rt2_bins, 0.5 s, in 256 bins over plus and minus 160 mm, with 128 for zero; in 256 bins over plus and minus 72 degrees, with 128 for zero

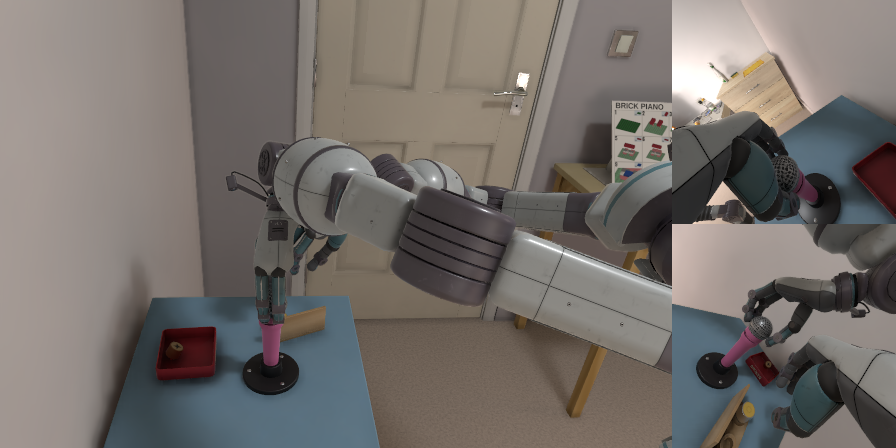R 757 -231 167, 38 0 -92, 75 58 31, 31, tips 21 33 153, 33 84 154, 9 84 154. L 798 -75 181, 1 -1 -100, 16 -99 1, 55, tips 21 -20 153, 30 -95 155, 5 -95 154. Camera 648 692 781, 4 -87 -48, -99 -9 6

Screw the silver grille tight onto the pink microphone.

0 128 128 128 128 128 128 189 128 128 128 128 128 128 128 128 128 127 128 127 128 128 129 184 130 108 124 127 141 126 129 135 127
